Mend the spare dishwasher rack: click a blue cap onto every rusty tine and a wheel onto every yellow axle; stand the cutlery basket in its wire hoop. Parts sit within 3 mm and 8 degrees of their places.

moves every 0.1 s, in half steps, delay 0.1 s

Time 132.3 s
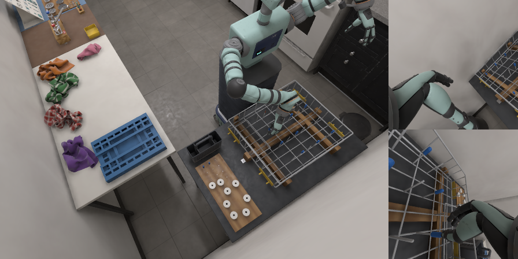C563 R577774381467594509476501403022t517521606i520555606m505555605e527706403 L659684446500600500448500586081t513510603i518411604m503410605e681668527

R424452476498506500500t493503499
R408470469498506500500t491504499
R401486465500508500500
R400492461500508502500
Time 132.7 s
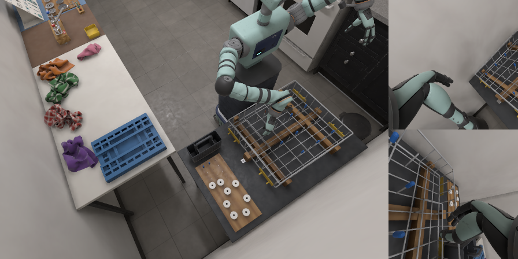C563 R562765375468594509472500404022t516522605i520555606m505555605e511702406 L659684446500600500448500586081t513510603i518411604m503410605e681668527

R402500460500508502500
R405508462500508500500
R406518466498508500500
R406526466498510500500
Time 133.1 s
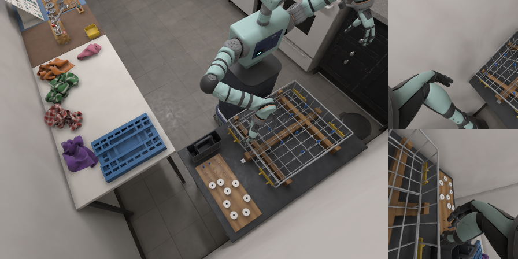C563 R540766366468594512466501406020t513523605i520555606m505555605e495704412 L659684446500600500448500586081t513510603i518411604m503410605e681668527

R409532465498508500500
R412536467500508500500
R412538467500508502500
R412538467498508500500
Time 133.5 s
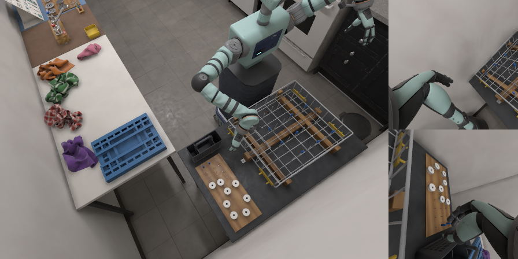C563 R520773358469594514460501408020t513523605i520555606m505555605e485707416 L659684446500600500448500586081t513510603i518411604m503410605e681668527

R412538467498508500500
R414538468498508500500
R423542472498508500500
R439546480498506500500
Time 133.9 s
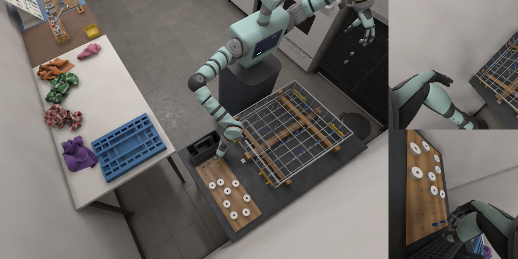C563 R500782350470594516454500411020t513523605i520555606m505555605e481711419 L659684446500600500448500586081t513510603i518411604m503410605e681668527

R465546489
R489542496
R498524500
R501504504500500500500
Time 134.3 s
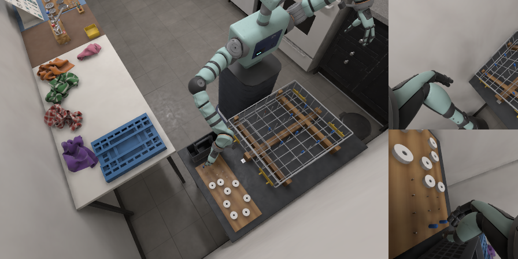C563 R491793347470594516452500412020t513523605i520555606m505555605e482715417 L659684446500600500448500586081t513510603i518411604m503410605e681668527

hold
hold
hold
hold
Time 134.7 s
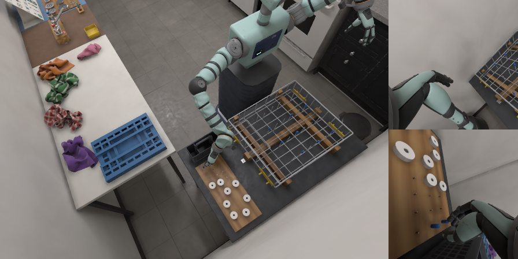C563 R491794347470594517452500412020t513523605i520555606m505555605e482716417 L659684446500600500448500586081t513510603i518411604m503410605e681668527

R502496502
R504496501
hold
R501496504
hold
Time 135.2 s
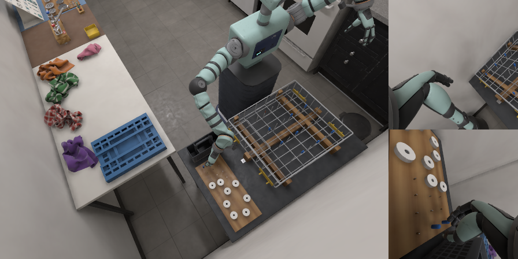C563 R492794347470594517452500412020t513523605i520555606m505555605e482716417 L659684446500600500448500586081t513510603i518411604m503410605e681668527

hold
R500504502
R500512502
R500518502
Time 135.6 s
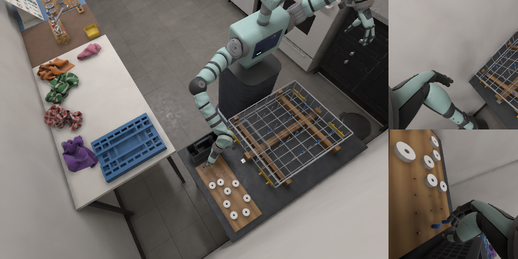C563 R492795347470594517452500412020t513523605i520555606m505555605e482716417 L659684446500600500448500586081t513510603i518411604m503410605e681668527

R500522502
R501522504
R501518504t500504500i500496500m500497500
R500510502t500506500i500494500m500495500
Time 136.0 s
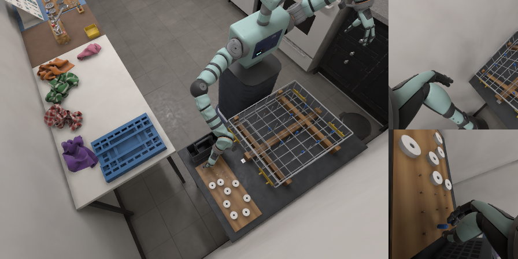C563 R492800347470594517452500412020t513523605i520555606m505555605e484719416 L659684446500600500448500586081t513510603i518411604m503410605e681668527

R500504502i500494500m500495500
Rt500506500i500494500m500494500
Rt500502499i500498499m500499499
Rt500505499i499497499m500497499
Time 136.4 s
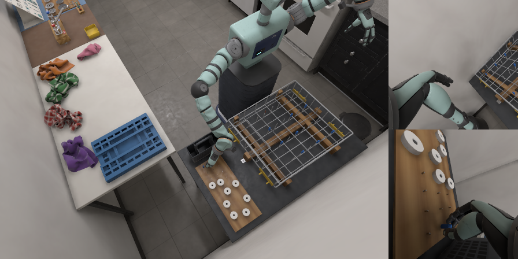C563 R492802347470594517452500412009t513528605i520549606m505550606e484720415 L659684446500600500448500586081t513510603i518411604m503410605e681668527

Rt500502499
Rt500505499i499497500
Rt500504499m500498500
R501492504i500497499
